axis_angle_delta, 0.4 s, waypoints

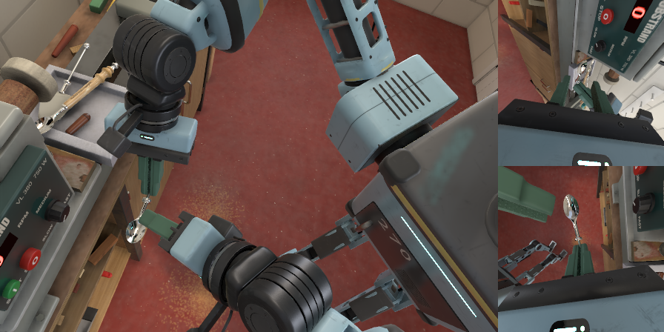R 486 -319 306, 21 33 -92, 77 -64 -6, 2. L 504 -242 338, 29 -74 -60, 38 -49 79, 40. Camera 556 -113 798, -40 -30 -87, -84 50 22

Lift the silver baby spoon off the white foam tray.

right position: 0.6 1.5 0.4; rotation: -0.28 -0.30 -0.91 0.6; gripper: 0.0
left position: 0.0 0.0 -0.1; rotation: 0.45 -0.89 -0.11 0.5
